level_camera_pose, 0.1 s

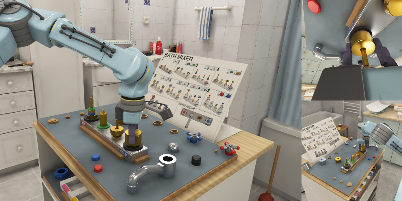R -38 295 578, 0 100 0, 9 0 100, 46. Base. Camera 1179, 1 30 95, 100 -4 0
R491574394500600500509500600046 B500500500

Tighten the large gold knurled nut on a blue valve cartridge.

R490574394500600500511500599057
